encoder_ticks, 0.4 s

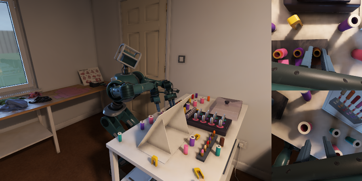R joints 114 48 -104 129 -85 76 55, 376 -141 96, 19 8 -98, 41 -91 0, 33. L joints 73 28 -70 110 64 -91 -136, 466 37 53, 32 -19 -93, -53 -85 -1, 23. Torso joints 249. Base. Camera 649 -1223 603, -38 88 -30, 92 39 -3
3345,2593,862,3514,1078,2916,2679,33,2881,2363,1247,3301,2774,1017,498,23,249,0,0,2048

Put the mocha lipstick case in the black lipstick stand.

3345,2593,862,3514,1078,2916,2679,33,2878,2364,1245,3301,2770,1020,499,33,249,0,0,2048
